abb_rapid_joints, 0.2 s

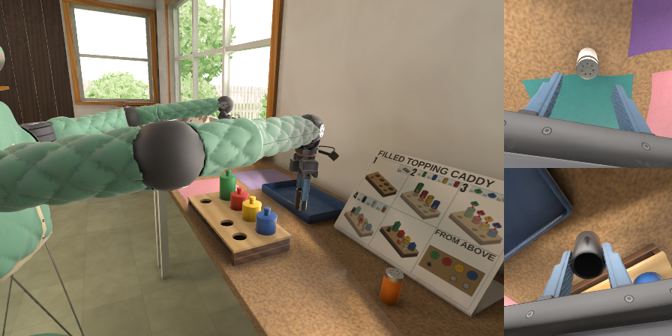R joints 103 12 -101 63 -75 89 -131, 960 33 900, 0 -1 -100, 0 -100 1, 37. L joints 100 75 -89 87 92 -100 12, 738 699 909, 0 0 -100, 0 -100 0, 65. Torso joints 455. Base. Camera 676 -787 1235, 14 95 -29, 99 -13 5
T_ROB_R: MoveAbsJ [103.0,12.5,-100.8,62.7,-75.5,88.7,-131.2], vmax, fine, tool0;
T_ROB_R: g_MoveTo 37.1;
T_ROB_L: MoveAbsJ [99.5,75.5,-88.6,87.0,91.6,-100.2,11.5], vmax, fine, tool0;
T_ROB_L: g_MoveTo 64.5;
Set_torso [454.9];
Set_base [0.0,0.0,0.0];

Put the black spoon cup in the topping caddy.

T_ROB_R: MoveAbsJ [104.8,13.3,-99.9,65.3,-74.6,90.2,-129.3], vmax, fine, tool0;
T_ROB_R: g_MoveTo 27.3;
